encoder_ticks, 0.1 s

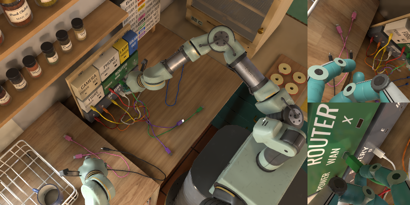R joints 113 11 -124 92 -127 59 81, 655 -22 172, 62 7 -78, -78 7 -62, 15, tips 0 28 99, 6 7 145, -7 7 145. L joints 128 77 -107 121 -108 77 0, 485 339 298, 58 -27 -77, 70 -32 64, 20, tips 0 -28 100, 12 -7 146, -11 -7 146. Torso joints 388. Base. Camera 148 435 1333, 27 -36 -89, -77 -64 2
3332,2174,633,3091,605,2719,2965,15,0,28,99,6,7,145,-7,7,145,3502,2929,830,3426,814,2922,2046,20,0,-28,100,12,-7,146,-11,-7,146,388,0,0,2048

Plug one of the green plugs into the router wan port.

3329,2177,632,3086,603,2715,2962,19,0,28,100,-12,2,134,11,3,134,3502,2929,829,3425,814,2922,2046,21,0,-28,102,12,-8,146,-11,-7,146,388,0,0,2048
